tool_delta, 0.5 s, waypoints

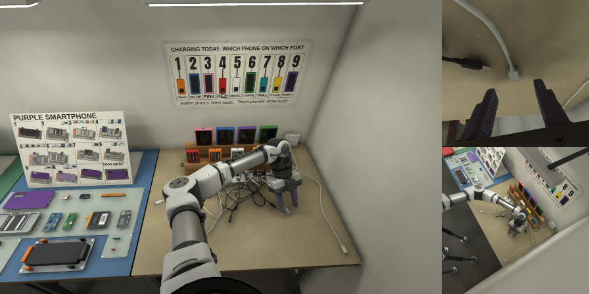R 246 685 401, 23 83 -50, 91 0 42, 46. Base. Head -3 44. Camera 721, 0 69 72, 100 0 0

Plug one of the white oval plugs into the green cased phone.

R508502504504477505477 B500500500
